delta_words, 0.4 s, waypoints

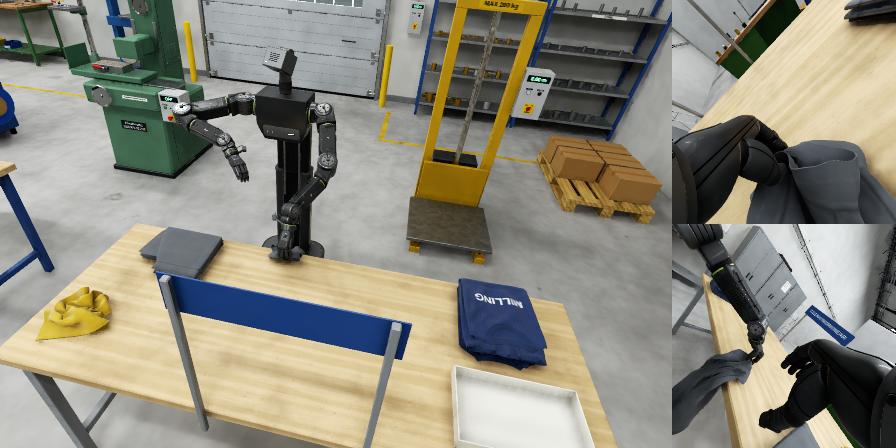R -365 888 1544, 23 91 -35, 49 -42 -76, 60, tips 13 3 104, 18 75 105, 3 75 105, -11 76 102, -23 76 91. L -158 1107 1277, 1 100 5, 20 -5 98, 3, tips 11 -33 104, 16 -49 105, 4 -50 105, -10 -45 102, -23 -45 92. Base. Camera 1155, 4 58 81, 100 -7 0

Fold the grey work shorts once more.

R right 0 close 1t500500500i500500500m500500500r500500500l500502499 L left 1 down 15 near 7 tipaway 3 tipright 1 close 3t504481491i500511496m499505498r500500500l500500500 B500500500
